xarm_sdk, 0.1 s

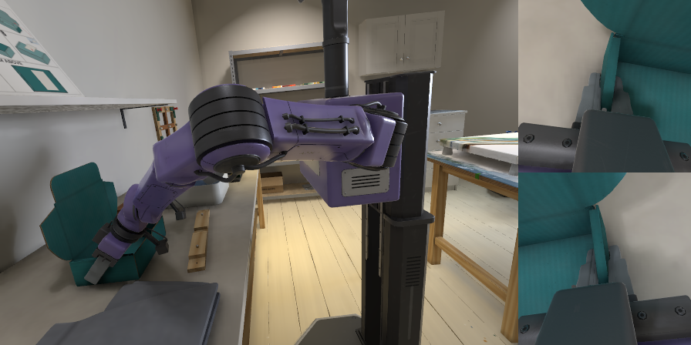R 667 -27 28, 69 0 -73, 0 -100 0, 13. L 668 183 26, 68 1 -73, 0 -100 -1, 13. Base. Camera 295 726 363, -3 -97 -25, -99 5 -9
right.set_servo_cartesian([667.3, -27.2, 28.1, -179.9, -43.4, 0.1])
right.set_gripper_position(120)
left.set_servo_cartesian([668.2, 182.7, 26.1, -179.5, -42.7, -0.2])
left.set_gripper_position(120)
base.move(0.0, 0.0, 0.0)

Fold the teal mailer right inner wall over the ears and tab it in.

right.set_servo_cartesian([644.2, -63.3, 24.1, -179.6, -42.3, 0.8])
right.set_gripper_position(78)
left.set_servo_cartesian([642.6, 144.0, 23.9, -180.2, -42.8, 1.2])
left.set_gripper_position(77)
